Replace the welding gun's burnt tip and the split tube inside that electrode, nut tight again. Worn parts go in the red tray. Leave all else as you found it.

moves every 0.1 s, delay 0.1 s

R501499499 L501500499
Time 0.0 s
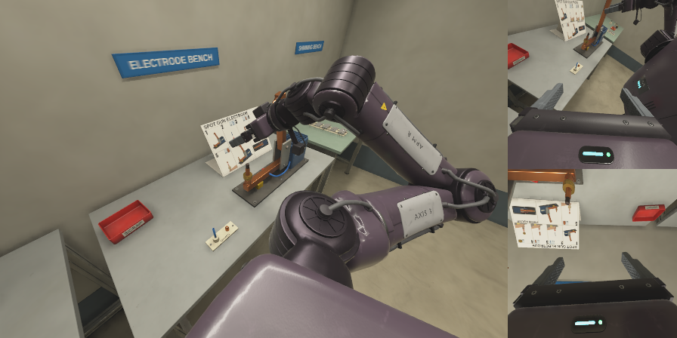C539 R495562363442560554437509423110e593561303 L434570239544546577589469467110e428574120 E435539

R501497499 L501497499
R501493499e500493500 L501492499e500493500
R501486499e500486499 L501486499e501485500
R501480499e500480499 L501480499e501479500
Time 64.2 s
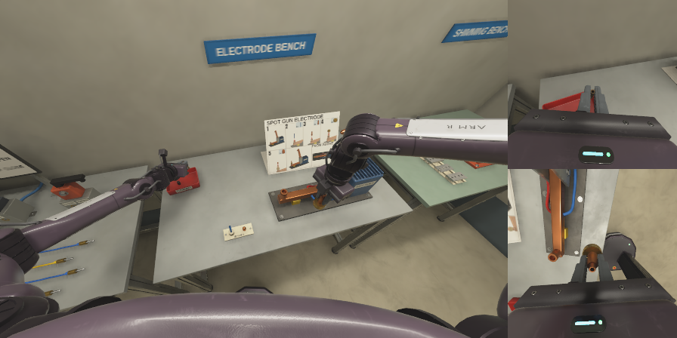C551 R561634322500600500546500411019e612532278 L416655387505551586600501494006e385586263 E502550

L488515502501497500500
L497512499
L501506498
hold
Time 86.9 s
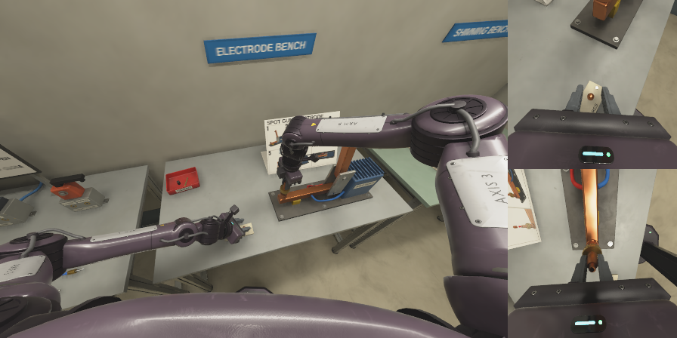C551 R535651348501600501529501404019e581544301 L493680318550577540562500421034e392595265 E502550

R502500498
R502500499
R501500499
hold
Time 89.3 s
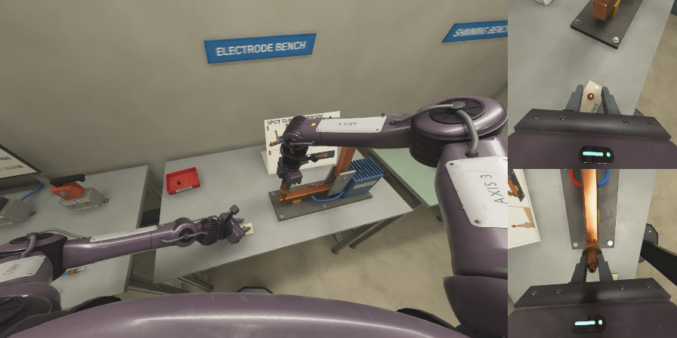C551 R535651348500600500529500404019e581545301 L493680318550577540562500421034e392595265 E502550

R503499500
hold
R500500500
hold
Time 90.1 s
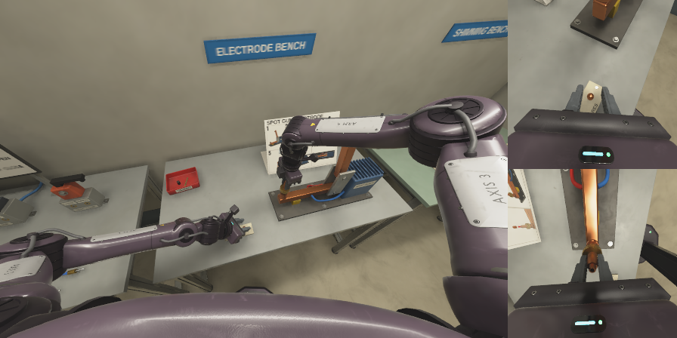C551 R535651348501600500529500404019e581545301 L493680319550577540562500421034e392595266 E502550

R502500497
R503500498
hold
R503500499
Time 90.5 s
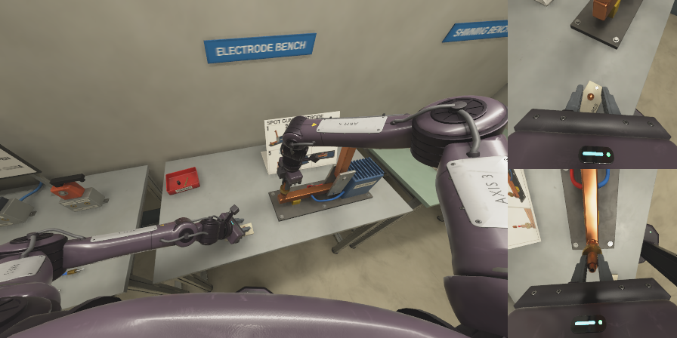C551 R535651348500600501529501404019e582545301 L493680318551577540562500421034e392595265 E502550

R502501499
R501503499
R501505499
R501507498
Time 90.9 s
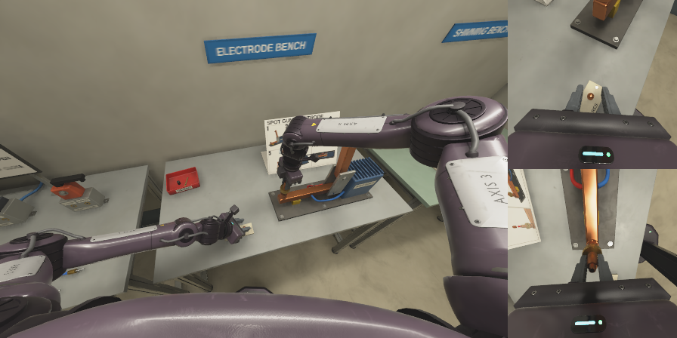C551 R535651348500600500529500404019e581545301 L493680319550577540562500421034e392595266 E502550

R501509498
R501499499
hold
hold
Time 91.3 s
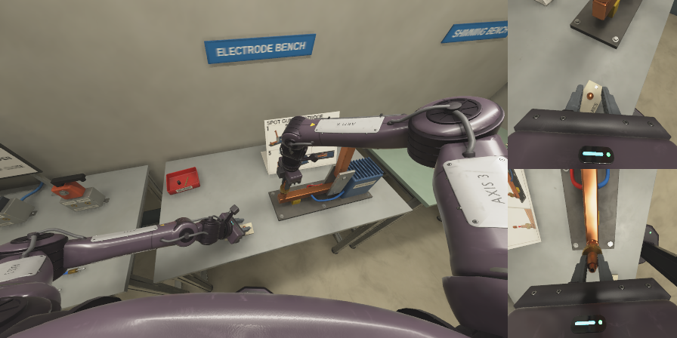C550 R535651349501600501529500404019e581545302 L493680319550577540562500421034e392595266 E502550

hold
hold
hold
R501499498
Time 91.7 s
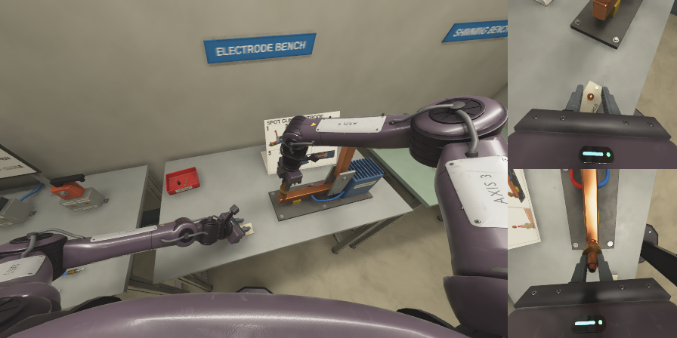C551 R535651348500600500529500404019e581545301 L493680318550577540562500421034e392595265 E502550

R499500498
R499500497
R500500496
R502500497
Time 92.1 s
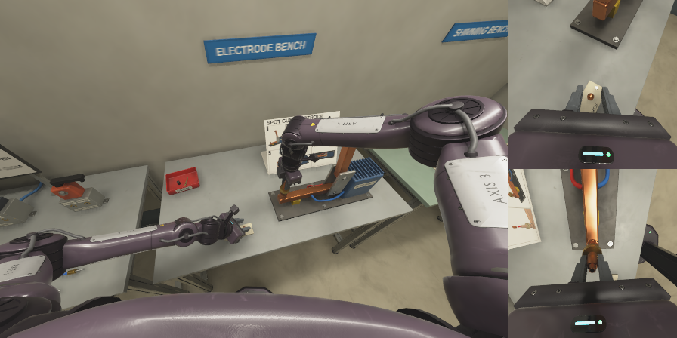C551 R535651348501600501529500404019e581545301 L493680318550577540562500421034e392595265 E502550

R503500497
R504501498
R504501499
R503501500
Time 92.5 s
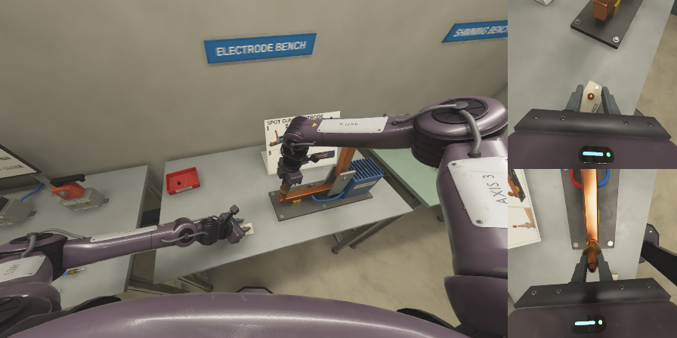C551 R535651348500600501529501404019e582545301 L493680318551577540562500421034e392595265 E502550

R502501501
R501501501
R500501500
R499501499
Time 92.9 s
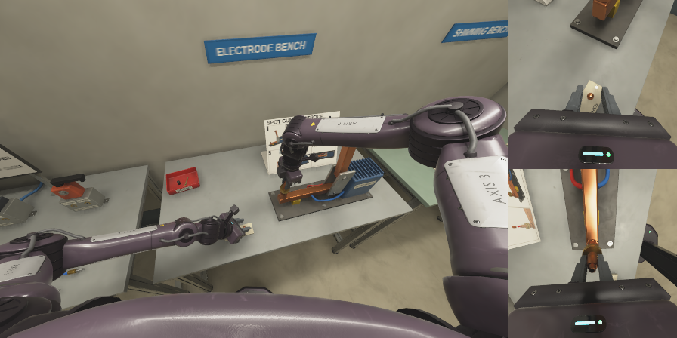C551 R535651349500600500529500404019e581545302 L493680319550577540562500421034e392595266 E502550

R499501498
R500502497
R501503498
R501505498
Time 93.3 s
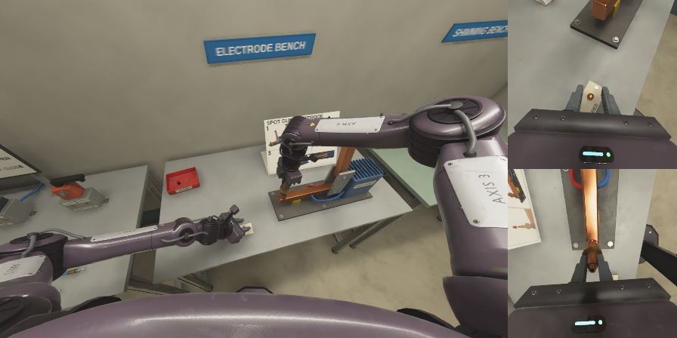C551 R535651348501600501529500404019e581545301 L493680319550577540562500421034e392595266 E502550

R501507498
R501510498
R501499499
hold
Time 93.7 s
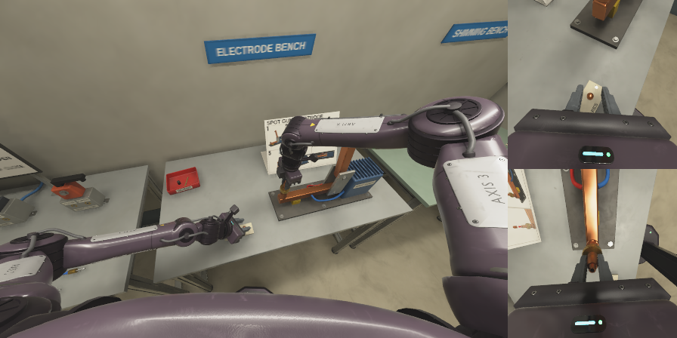C550 R535652349501600501529501404019e580545302 L493680319550576540562500421034e392595266 E502550

hold
hold
hold
hold
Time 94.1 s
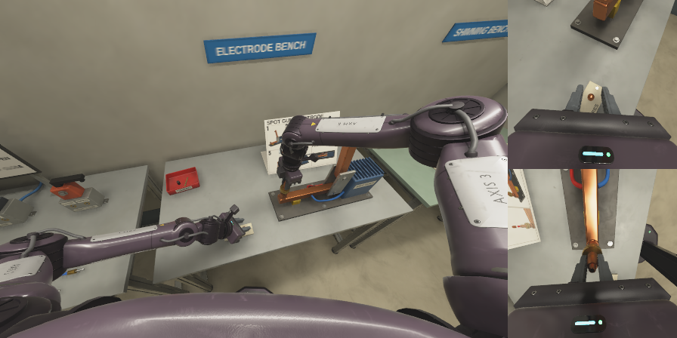C551 R535651348500600500529500404019e581545301 L493680318550577540562500421034e392595265 E502550

hold
R501500498
R501501498
hold
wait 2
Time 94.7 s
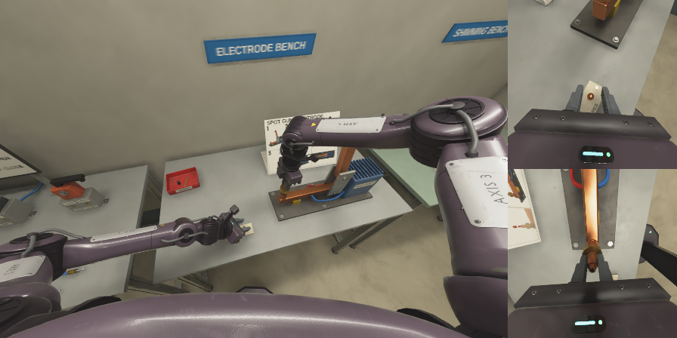C551 R535651348500600501529500404019e581545301 L493680319550577540562500421034e392595265 E502550

hold
R502502498
R501502497
R500501497
R500501498
R500501499
hold
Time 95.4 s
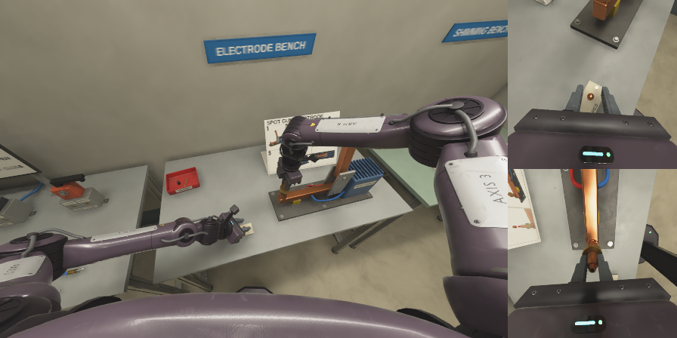C551 R535651348501600500529500404019e581545301 L493680319550577540562500421034e392595265 E502550

R501501500
hold
R502502500
hold
R503501499
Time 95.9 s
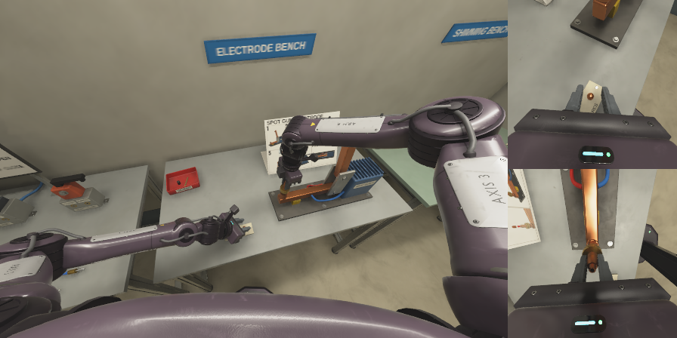C551 R535651349500600500529500404019e581545302 L493680319550577540562500421034e392595266 E502550

hold
R503501498500500500500
hold
R503501497
